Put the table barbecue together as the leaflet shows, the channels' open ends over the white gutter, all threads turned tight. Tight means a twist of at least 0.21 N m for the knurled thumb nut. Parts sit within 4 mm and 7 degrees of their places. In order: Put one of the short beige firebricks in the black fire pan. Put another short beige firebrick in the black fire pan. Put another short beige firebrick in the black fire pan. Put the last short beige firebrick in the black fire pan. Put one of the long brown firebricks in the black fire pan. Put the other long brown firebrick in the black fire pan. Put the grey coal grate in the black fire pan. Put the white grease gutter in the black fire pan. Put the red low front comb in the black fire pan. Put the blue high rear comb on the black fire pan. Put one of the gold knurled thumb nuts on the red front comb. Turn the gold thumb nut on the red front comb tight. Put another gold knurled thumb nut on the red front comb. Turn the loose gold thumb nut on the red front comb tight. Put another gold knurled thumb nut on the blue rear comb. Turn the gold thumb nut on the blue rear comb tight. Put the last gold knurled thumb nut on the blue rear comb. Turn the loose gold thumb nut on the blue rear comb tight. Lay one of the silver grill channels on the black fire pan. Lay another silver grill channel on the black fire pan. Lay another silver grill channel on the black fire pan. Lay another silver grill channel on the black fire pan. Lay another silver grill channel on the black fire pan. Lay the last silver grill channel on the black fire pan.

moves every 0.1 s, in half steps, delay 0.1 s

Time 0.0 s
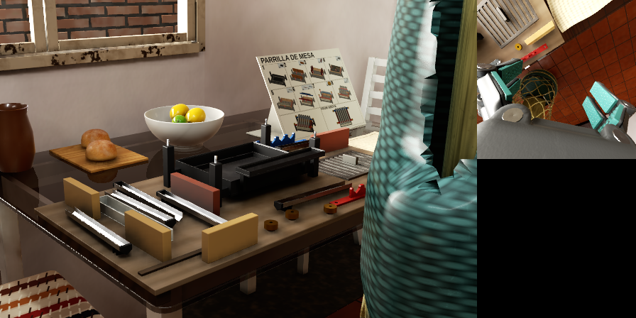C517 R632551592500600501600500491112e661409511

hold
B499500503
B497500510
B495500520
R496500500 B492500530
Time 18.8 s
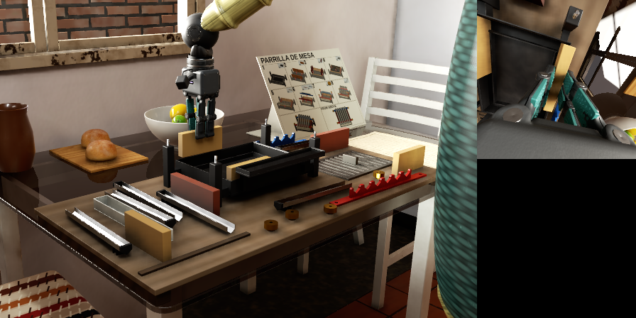C517 R478589591500600501433500574018e575467559

hold
R500498498
hold
R500498498
R500498496
hold
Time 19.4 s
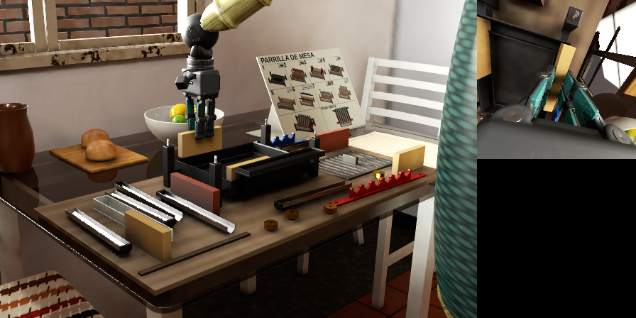C517 R478589591500600501433499574018e575467559

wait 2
R500500500500498500500
R500506498502496502500
R500518498
R500526498
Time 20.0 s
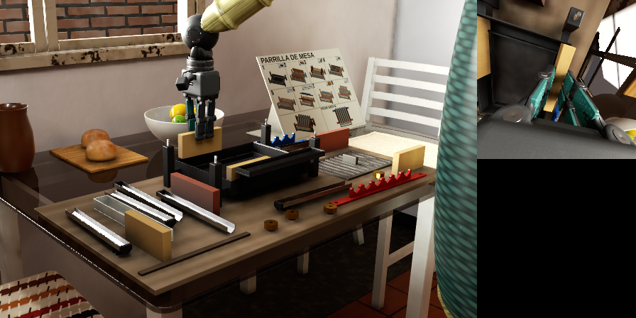C517 R478591590499600501432498573018e575467559

R500530500
R500528500
R500522500
R500514500
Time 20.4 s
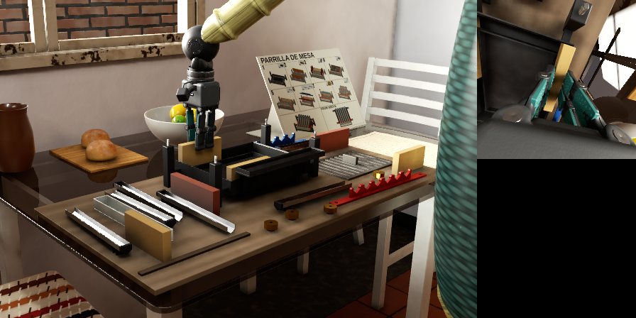C517 R478597590499600501432498573018e573470560

hold
R500500498
hold
hold
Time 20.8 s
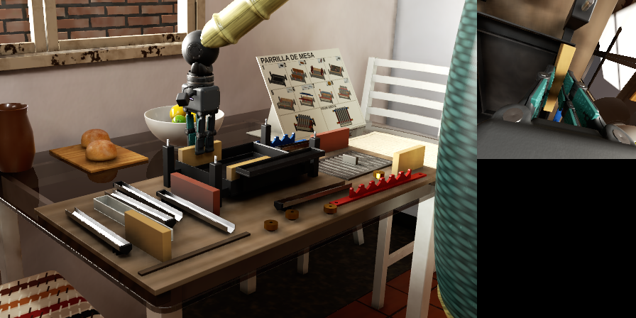C517 R478599590499600502432498573018e572471560

R500500500498500500512
hold
hold
hold
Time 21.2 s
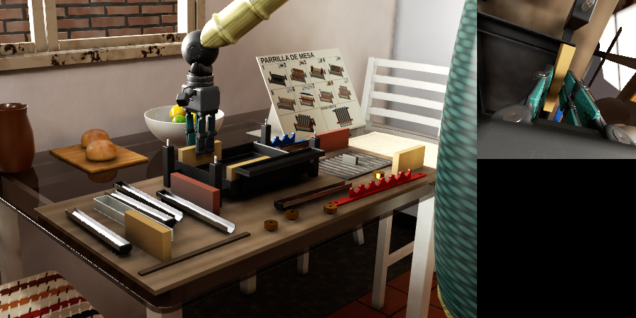C517 R478599590500600501432499573030e572471560

R500490498
R500472498
R510452500e526474501
R528442503
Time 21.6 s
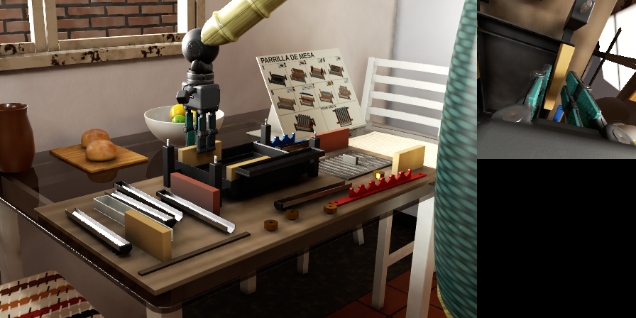C517 R478596590499600501432499573030e573470560

R554448509
R580468512
R595484515
R599488515
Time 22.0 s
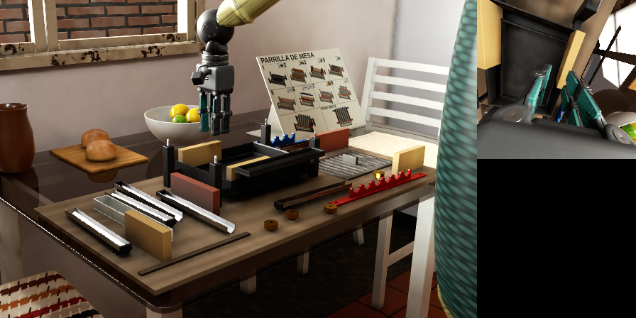C517 R489586592499600502432498573030e585461561

R601486515e588472512
R599486515e588476510
R599486515e586478508
R599486515500502498500e588478506
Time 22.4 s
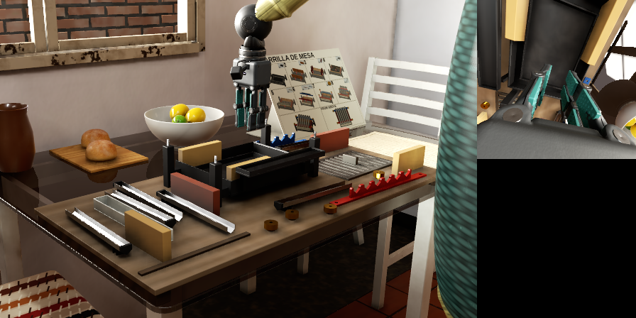C517 R510584596499600501432498573030e604455564

R599488515
R599492515
R601498515
R601502515
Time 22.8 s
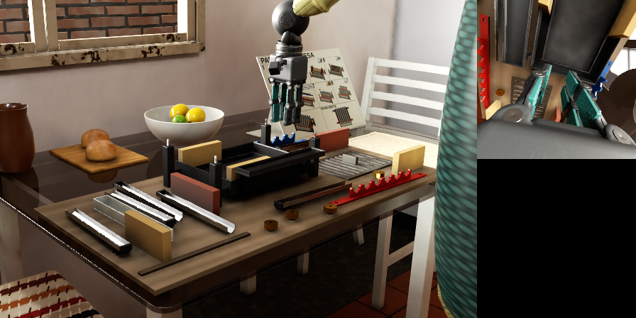C517 R532581599499600502433498574030e623450564

R601502515
R599504515e588504496
R599510515e586510496
R599520515e578512496
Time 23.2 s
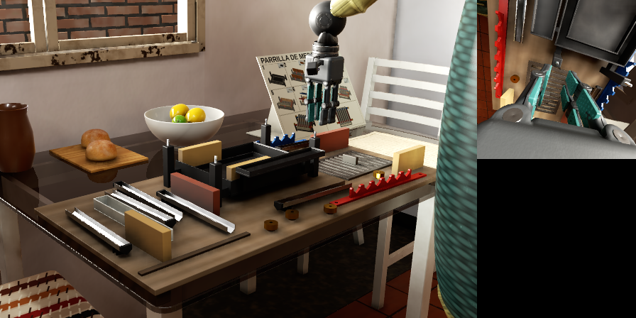C517 R557582603499600501433498574030e648451564

R597524515e572512495
R595528515e570514495
R597526515500502498500e568518493
R597526515e569518489
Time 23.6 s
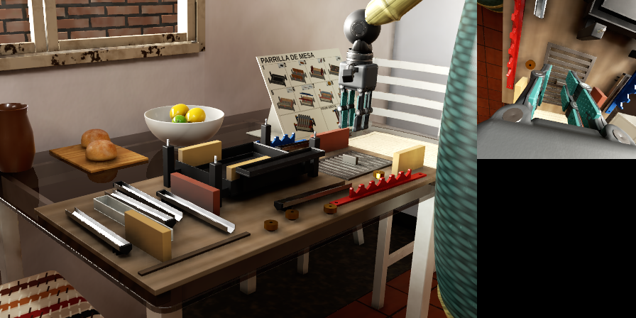C517 R576587606499600501433498574030e660453563

R597526515e567516487
R595526515e563516485
R589526514e553512485
R578522512e521492485
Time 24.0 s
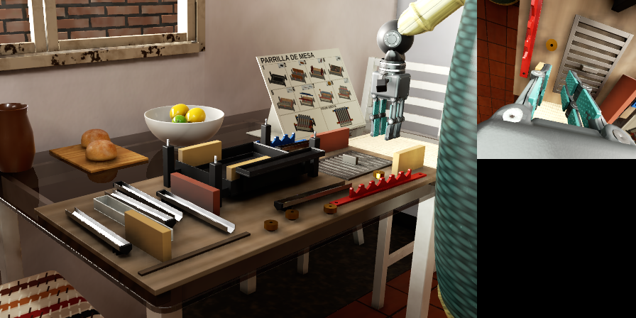C517 R597593609499600501433499574030e676457560

R562516509e489470487
R542510506e472466491
R524504501e474476495
Re486488497
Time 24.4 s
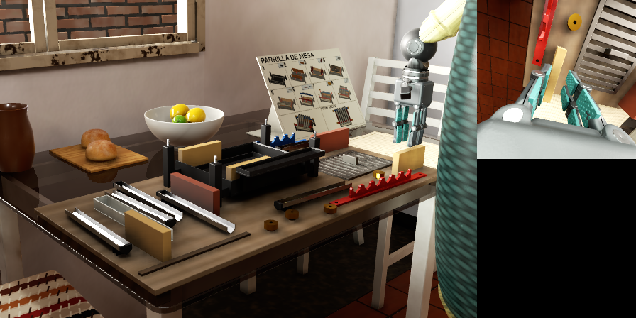C517 R611597612500600501433499574030e677453557

R502498498
hold
hold
hold
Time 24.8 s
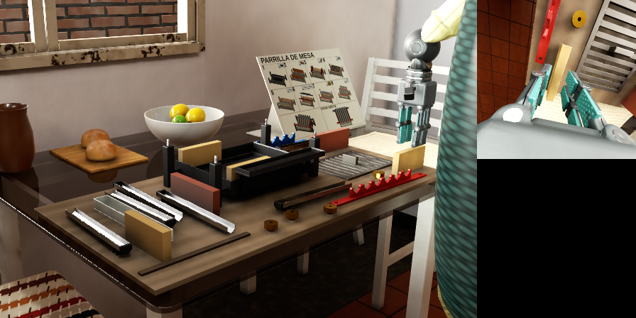C517 R613597611500600502433499575030e676452557

hold
R496494498
hold
hold
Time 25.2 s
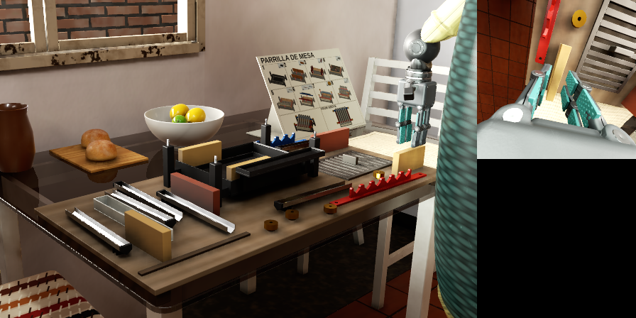C517 R612596612500600502433499574030e675452557

hold
R500510500
R500522502
R500526502
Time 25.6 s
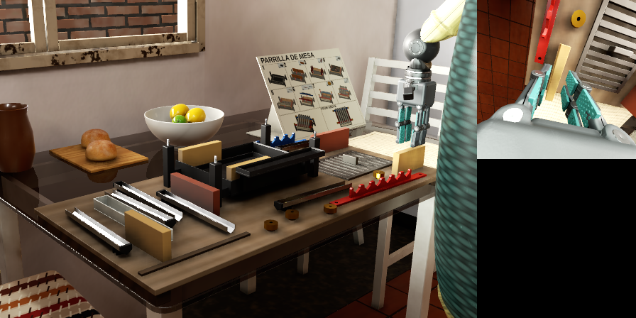C517 R612597612500600502433499574030e675452557

R500524500
R500518500
R500510498
R500504498
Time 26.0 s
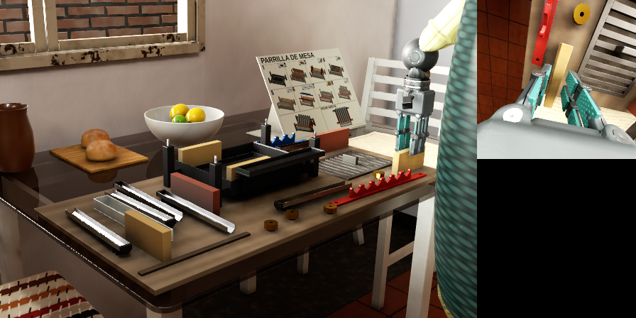C517 R613603612500600501433499574030e673455560

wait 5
R500500500
hold
hold
hold
R500498498500500500470
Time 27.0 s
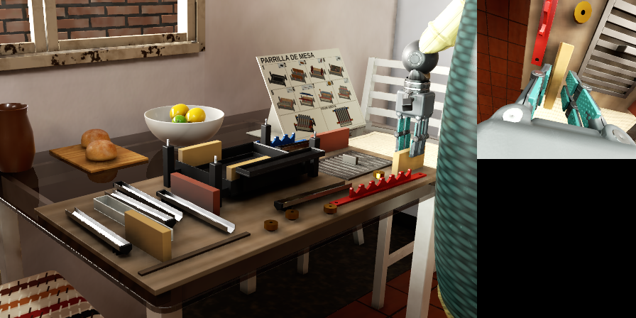C517 R613604612500600501433499574030e673455560

hold
hold
hold
hold
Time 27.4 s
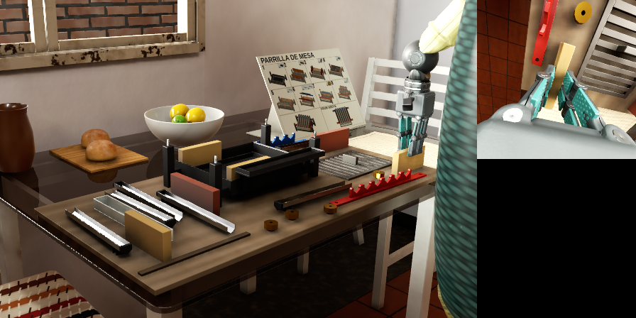C517 R613604612500600501433499574018e673455560

hold
R498492498
R498478498
R482466493
R455460482498500498500e480480493
R429458473e460476498
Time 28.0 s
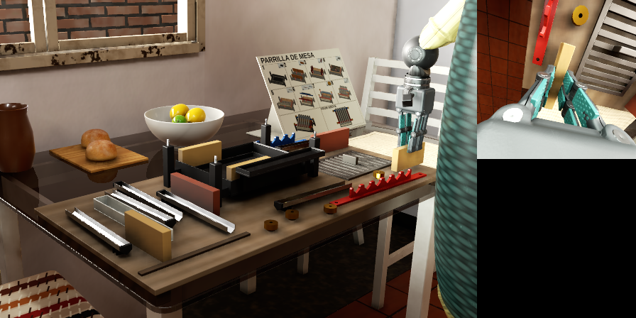C517 R610599611500600501433499575018e671452558

R414456466498500498500e450474500
R408454464498500498500e444474499
R408452466496500498500
R409454468
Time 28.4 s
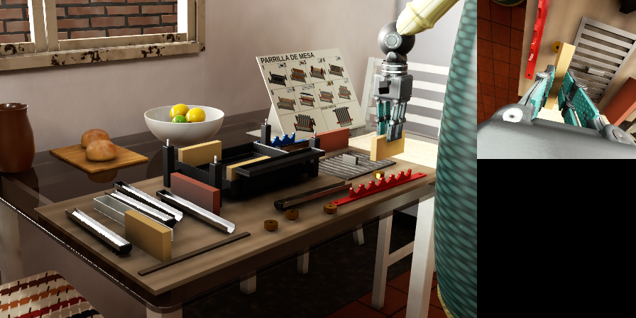C517 R594591605502600500433501575018e662447558

R409456468498500500500
R410456466498500498500
R408452466496500498500e446482495
R410452466e450486496
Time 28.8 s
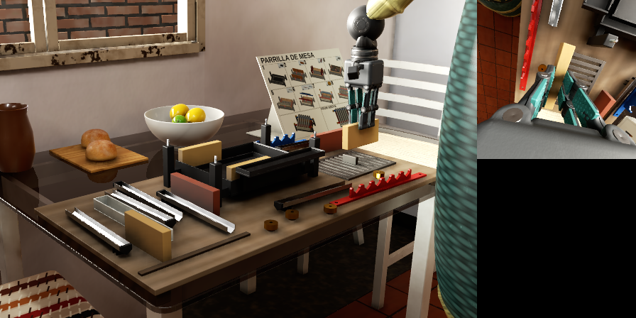C517 R574582598504600498434504575018e648441556

R411456468498500500500e446484491
R410462466498498500500
R406468463496500498500
R404478463496500498500
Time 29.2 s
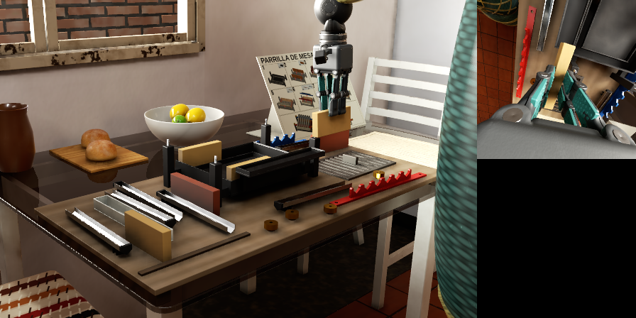C517 R554573591505600496433506574018e635438555

R402488465
R417508470498500500500
R445538479
R471550489
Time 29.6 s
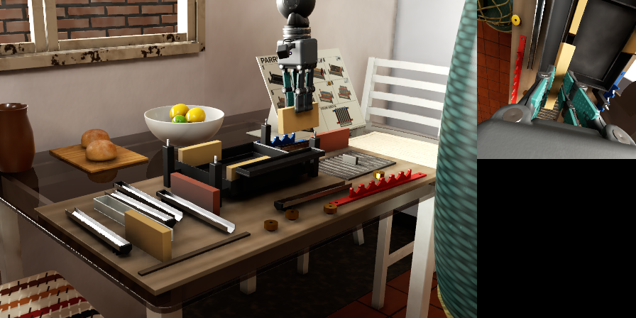C517 R534571583507600494433509574018e618437554

R484542495500500500500e473524515
R492524498e487518511
R498508498e498508506
Re502500500
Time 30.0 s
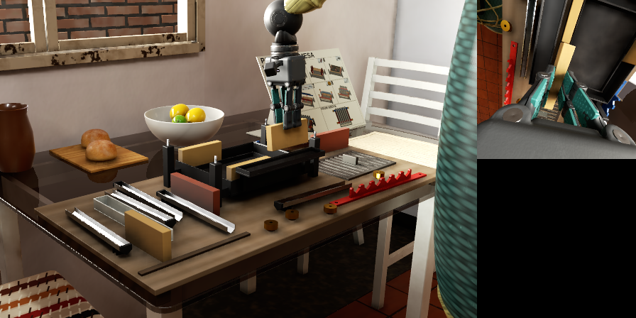C517 R529580581507600494433510574018e610442556

hold
hold
hold
hold
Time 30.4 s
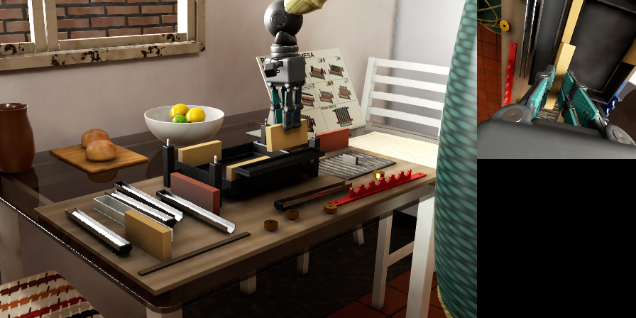C517 R529581581507600494433509574018e610442556

R502498500
hold
hold
hold
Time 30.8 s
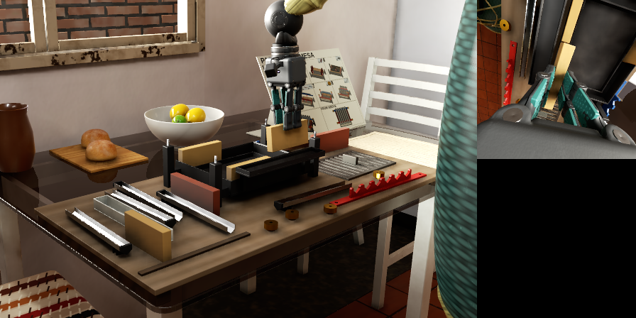C517 R529581582507600494433509574018e611442557

R500502498500498502500
R502506500
R502516500498500502500
R500524500
R500532500
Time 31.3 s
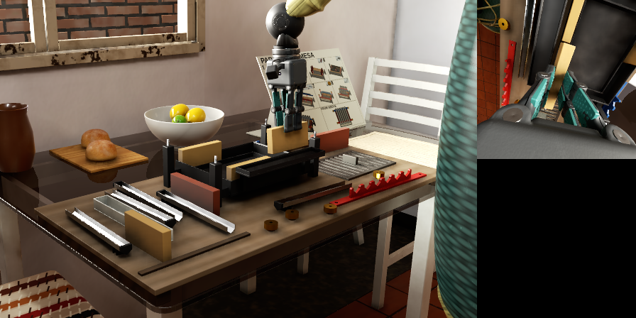C517 R530583582506600493433509573018e611444558

R500534498
R500536498
R500536498
R500532500
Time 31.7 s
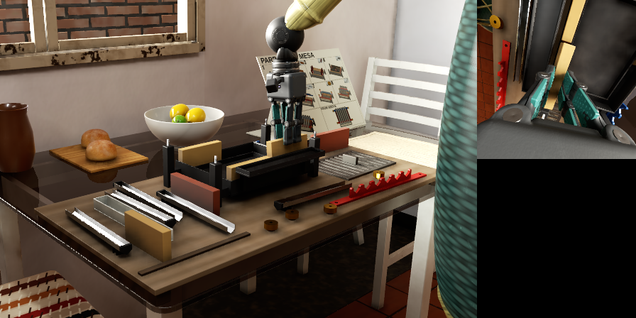C517 R530591582506600493433509573018e608448560

R500526498
R500516498
R500510498
hold
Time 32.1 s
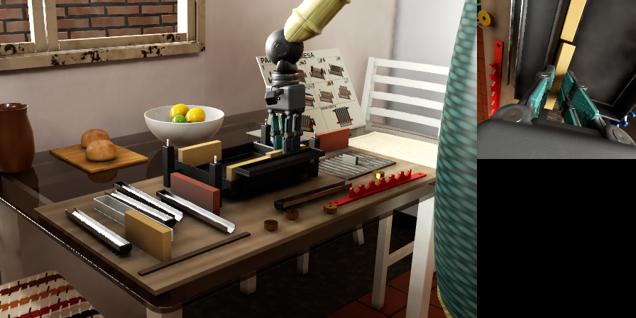C517 R530597582506600493432509573018e605451561

hold
R500502500500500500510
R500502500500500500506
hold
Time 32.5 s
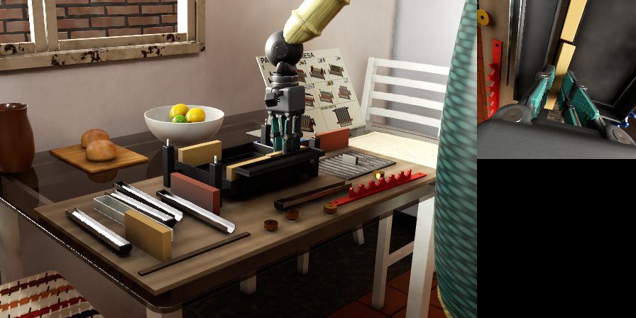C517 R530597582506600493432509573019e604451561

hold
R500494498
R500470498
R496446494500498500500
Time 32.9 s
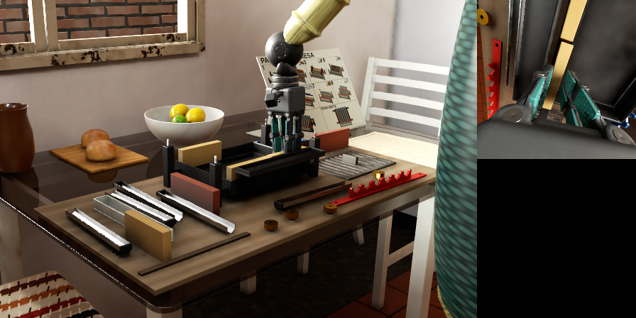C517 R530597582506600493432509573024e604451561

R481452471500486502500
R460474448502474502500
R445486431502468500500
R440484423502464500500e461490480
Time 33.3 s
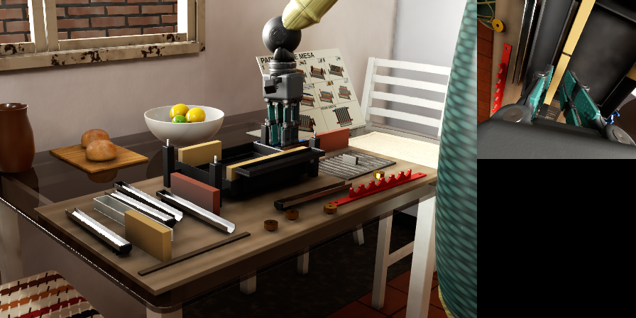C517 R526589576505600494425508566024e605446557

R442482419502462502500
R444482421502462502500
R442484421500460502500
R440484421500460502500
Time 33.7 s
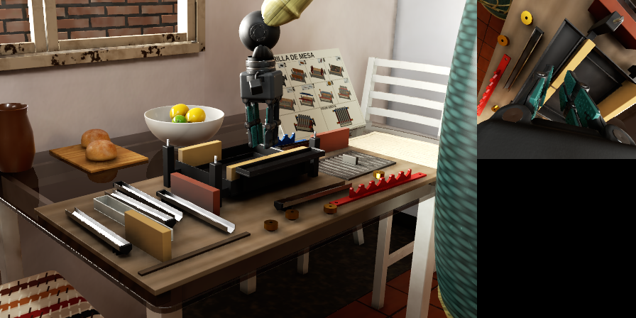C517 R513585559506600498410506543024e595443552

R440488421500462504500
R440494421500462504500
R440498421500462502500e451510484
R440502421500462502500
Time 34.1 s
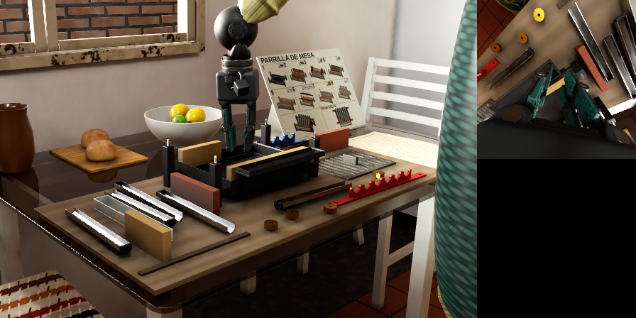C517 R500583542505600500401505515024e585442547

R442512421500462504500
R442520423500462504500
R442524423500462504500
R442526423498462502500
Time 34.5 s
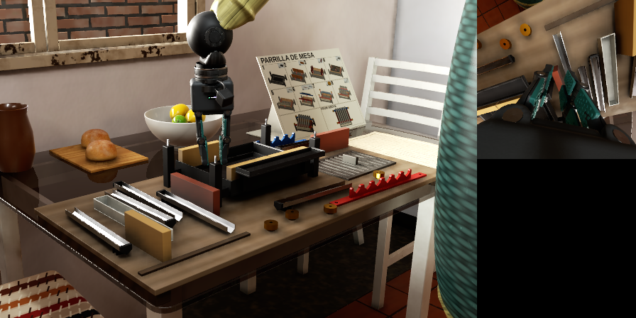C517 R487585525503600502401503486024e572446542

R444524421498464502500e441534483
R442524423500464504500e441536481
R442526423500462504500e441536477
R444526425498464504500
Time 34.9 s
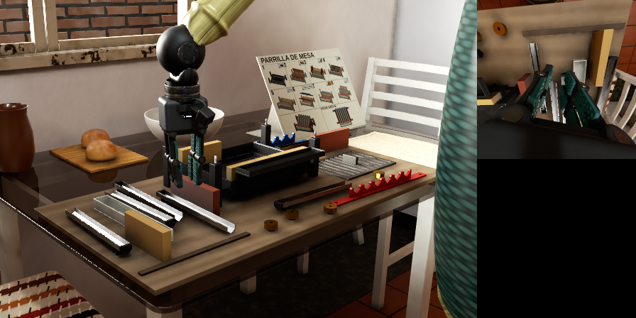C517 R474591508502600502409502459024e558452537

R451522432498468504500
R459518444498472504500
R470514459498480502500
R479508473500488502500
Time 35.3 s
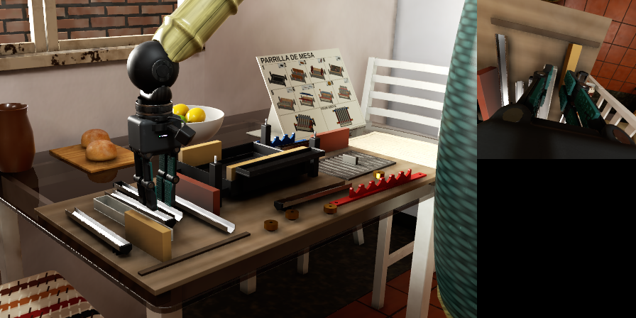C517 R463596493499600501422500437024e547460532

R491504488500494502500
hold
R500500500
hold
